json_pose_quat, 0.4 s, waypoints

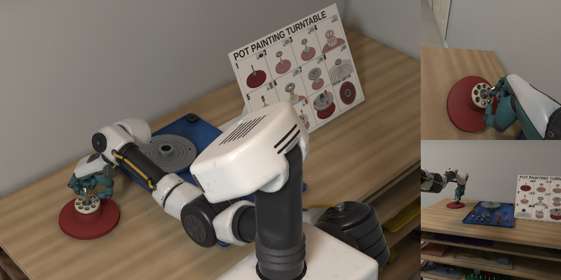R 729 -131 789, 0 0 -100, 82 57 0, 12, tips 18 28 106, 17 67 108, 7 44 72, -10 41 63, -21 38 57. Base. Camera -365 501 1930, 58 -54 -62, -68 -73 0
{"arm": {"position": [0.729, -0.131, 0.789], "rotation": [0.002, -0.462, -0.887, 0.001], "gripper": 0.012, "thumb": [0.018, 0.028, 0.106], "index": [0.017, 0.067, 0.108], "middle": [0.007, 0.044, 0.072], "ring": [-0.010, 0.041, 0.063], "little": [-0.021, 0.038, 0.057]}, "base": [0.000, 0.000, 0.000]}

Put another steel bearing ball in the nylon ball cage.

{"arm": {"position": [0.718, -0.135, 0.789], "rotation": [0.000, -0.460, -0.888, -0.001], "gripper": 0.010, "thumb": [0.018, 0.029, 0.106], "index": [0.017, 0.065, 0.108], "middle": [0.007, 0.044, 0.074], "ring": [-0.010, 0.041, 0.065], "little": [-0.020, 0.038, 0.057]}, "base": [0.000, 0.000, -0.001]}
